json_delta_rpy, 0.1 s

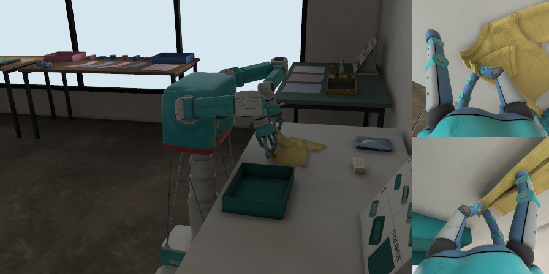R 370 -106 63, 29 2 -96, 96 7 29, 1, tips 0 -3 123, 75 0 122, 0 12 123, -76 0 122. L 350 188 64, 28 2 -96, 96 6 28, 1, tips 0 5 124, 83 0 119, 0 -9 123, -84 0 118. Base. Camera 699 -1791 781, -33 88 -35, 94 34 -4

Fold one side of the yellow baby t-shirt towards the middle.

{"right": {"position": {"x": -5.7, "y": 0.2, "z": -5.6}, "rotation": {"roll": -0.1, "pitch": 0.8, "yaw": 0.0}, "grip": 0.00}, "left": {"position": {"x": -6.3, "y": -0.4, "z": -5.7}, "rotation": {"roll": 0.1, "pitch": 1.0, "yaw": 0.4}, "grip": 0.00}}
